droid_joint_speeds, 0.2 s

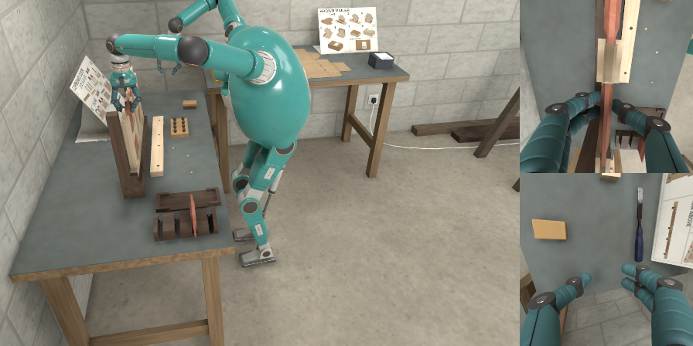R joints 51 114 -46 129 90 -57 41, 387 -409 944, 27 -2 -96, 96 0 27, 42, tips 0 -30 145, 12 29 147, -12 29 147. L joints 125 67 -101 87 114 -83 41, 534 238 1048, 2 2 -100, -100 2 -2, 10, tips 0 14 144, 12 -13 146, -12 -13 146. Torso joints 454. Base. Camera 349 1658 1703, -18 -80 -57, -98 21 1

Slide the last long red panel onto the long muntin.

[0.00, 0.00, 0.00, 0.00, 0.00, 0.00, 0.00, 0.66, 0.000, 0.000, 0.000, 0.000, 0.000, 0.000, 0.000, 0.000, 0.000, 0.00, 0.00, 0.00, 0.00, 0.00, 0.00, 0.00, 1.00, 0.000, 0.130, 0.065, 0.000, -0.105, 0.050, 0.000, -0.104, 0.054, 0.000, 0.000, 0.000, 0.00]
